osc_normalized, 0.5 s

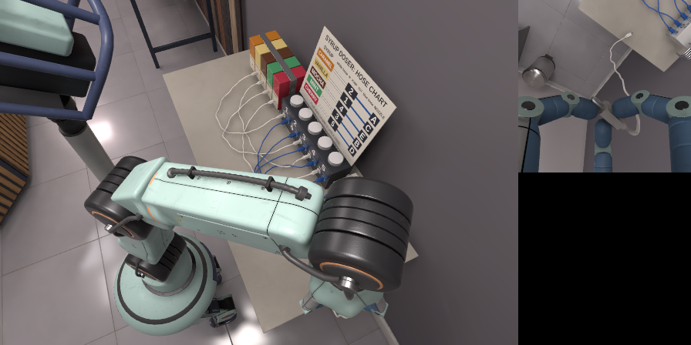R 297 -287 597, 12 -10 -99, 99 7 11, 15, tips 0 -16 131, 15 8 132, -13 6 131. Base. Camera 159 -298 1086, 20 45 -87, 91 -41 -1

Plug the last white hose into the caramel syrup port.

[0.000, 0.000, 0.000, 0.000, 0.000, 0.000, 0.99, 0.000, 0.000, 0.000, 0.000, 0.000, 0.000, 0.000, 0.000, 0.000, -0.068, 0.256, -0.003]
